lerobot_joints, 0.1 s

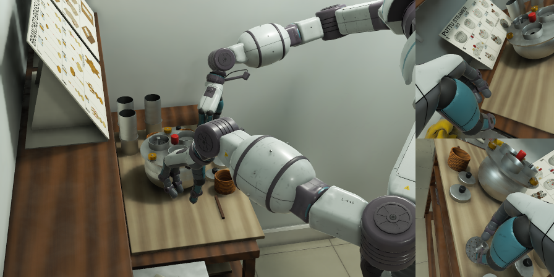R joints 58 56 -61 91 94 -53 -49, 657 -284 48, -1 0 -100, 37 93 0, 8, tips 21 38 153, 24 79 155, 9 54 93. L joints 54 63 -44 111 65 -61 11, 660 304 206, 0 0 -100, -87 49 0, 33, tips 22 -31 153, 34 -84 155, 9 -84 154. Torso joints 539. Base. Camera 452 1608 1174, 10 -85 -52, -99 -12 1
{"right_j1.pos": 58.0, "right_j2.pos": 56.3, "right_j3.pos": -60.6, "right_j4.pos": 91.2, "right_j5.pos": 94.0, "right_j6.pos": -53.3, "right_j7.pos": -48.9, "right_grip.pos": 7, "right_thumb_x.pos": 21.5, "right_thumb_y.pos": 37.8, "right_thumb_z.pos": 153.2, "right_index_x.pos": 23.5, "right_index_y.pos": 78.7, "right_index_z.pos": 155.0, "right_middle_x.pos": 8.6, "right_middle_y.pos": 54.1, "right_middle_z.pos": 92.7, "left_j1.pos": 53.9, "left_j2.pos": 62.8, "left_j3.pos": -43.9, "left_j4.pos": 111.2, "left_j5.pos": 64.5, "left_j6.pos": -60.7, "left_j7.pos": 10.6, "left_grip.pos": 27, "left_thumb_x.pos": 22.0, "left_thumb_y.pos": -31.1, "left_thumb_z.pos": 153.5, "left_index_x.pos": 33.7, "left_index_y.pos": -84.1, "left_index_z.pos": 154.5, "left_middle_x.pos": 9.1, "left_middle_y.pos": -84.3, "left_middle_z.pos": 154.4, "t1.pos": 538.9, "forward.pos": 0.0, "left.pos": 0.0, "turn_left.pos": 0.0}

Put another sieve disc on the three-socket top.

{"right_j1.pos": 58.0, "right_j2.pos": 56.3, "right_j3.pos": -60.6, "right_j4.pos": 91.2, "right_j5.pos": 94.0, "right_j6.pos": -53.3, "right_j7.pos": -48.9, "right_grip.pos": 3, "right_thumb_x.pos": 21.5, "right_thumb_y.pos": 41.8, "right_thumb_z.pos": 153.2, "right_index_x.pos": 23.5, "right_index_y.pos": 74.2, "right_index_z.pos": 155.0, "right_middle_x.pos": 8.6, "right_middle_y.pos": 54.2, "right_middle_z.pos": 92.9, "left_j1.pos": 53.9, "left_j2.pos": 62.8, "left_j3.pos": -43.9, "left_j4.pos": 111.1, "left_j5.pos": 64.5, "left_j6.pos": -60.7, "left_j7.pos": 10.6, "left_grip.pos": 27, "left_thumb_x.pos": 21.8, "left_thumb_y.pos": -31.2, "left_thumb_z.pos": 153.5, "left_index_x.pos": 34.2, "left_index_y.pos": -84.6, "left_index_z.pos": 154.7, "left_middle_x.pos": 9.3, "left_middle_y.pos": -84.2, "left_middle_z.pos": 154.8, "t1.pos": 538.9, "forward.pos": 0.0, "left.pos": 0.1, "turn_left.pos": 0.0}
